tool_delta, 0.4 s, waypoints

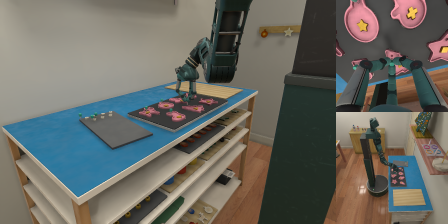R 90 271 918, 0 100 0, 100 0 1, 7, tips 0 -12 152, 10 6 152, -10 6 152. Base. Camera 1115, 0 34 94, 100 1 0

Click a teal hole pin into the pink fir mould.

R500500513500500499493t500514492i483489488m517490489 B500500500
